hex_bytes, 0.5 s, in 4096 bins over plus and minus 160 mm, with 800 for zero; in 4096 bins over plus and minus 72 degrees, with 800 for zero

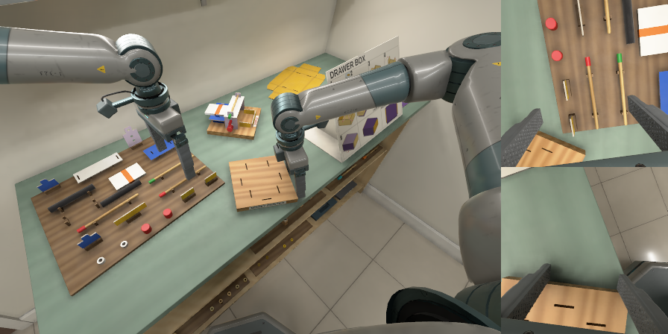R 138 555 425, 21 98 3, 18 -1 -98, 100. L -200 440 404, 0 100 0, -70 0 71, 128. Base. Camera 576, 0 76 65, 100 0 0

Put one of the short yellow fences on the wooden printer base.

7F87FF7FC8087F88063808048017FF800800800000800800800
